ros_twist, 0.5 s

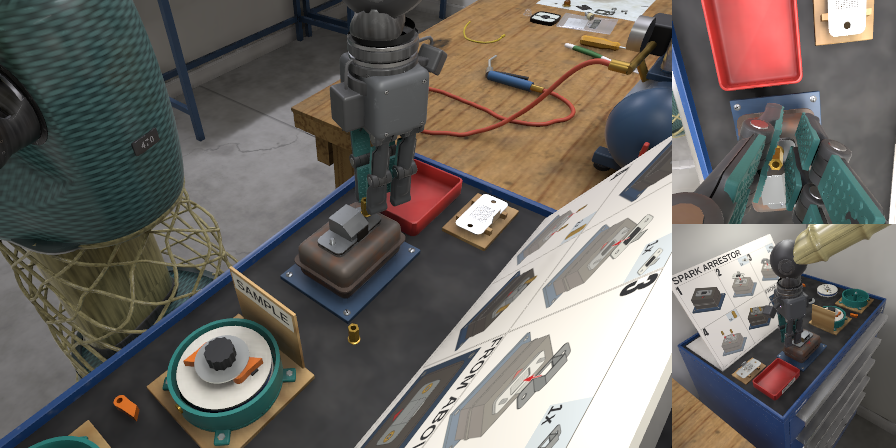R 717 -110 92, 1 0 -100, 80 -60 0, 14. Camera 894 -516 438, -38 64 -67, 88 47 -5

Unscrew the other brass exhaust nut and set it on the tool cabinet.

twist: {linear: {x: -0.007, y: 0.006, z: 0.002}, angular: {x: 0.00, y: 0.00, z: 0.36}}
gripper: {position: 0.000}
